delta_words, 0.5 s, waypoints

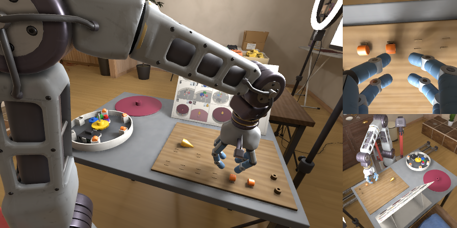R 188 351 371, 4 99 14, -95 -1 33, 25, tips 19 -21 146, 18 21 146, -18 20 147, -18 -20 147. Base. Camera 1168, 2 48 88, 100 -5 0

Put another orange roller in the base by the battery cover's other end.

R right 12 down 9 near 7 ccw 2 tipright 1 close 1t500500500i500500500m500499500r500501500 B500500500
